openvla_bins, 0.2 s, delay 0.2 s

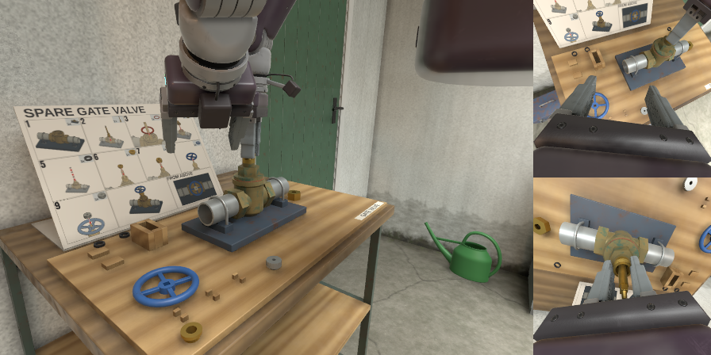R -35 -56 664, -4 97 23, -23 22 -95, 28. L -89 -54 436, -25 51 83, 94 -8 33, 78. Base. Camera 297, 2 -96 -26

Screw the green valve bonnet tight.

128 128 128 127 148 133 43 128 128 128 128 128 128 212 128 128 128
